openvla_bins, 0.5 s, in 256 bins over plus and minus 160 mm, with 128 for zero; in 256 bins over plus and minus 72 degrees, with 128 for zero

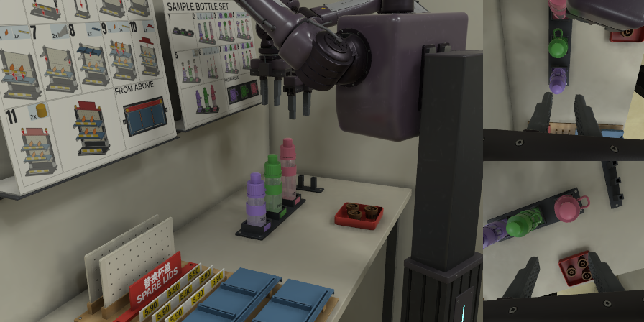R 183 -149 1589, 2 96 28, 67 -22 71, 64. L 85 -174 1467, 2 96 27, 86 12 -49, 28. Base. Camera 632, -3 -96 -28

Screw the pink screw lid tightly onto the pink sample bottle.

done
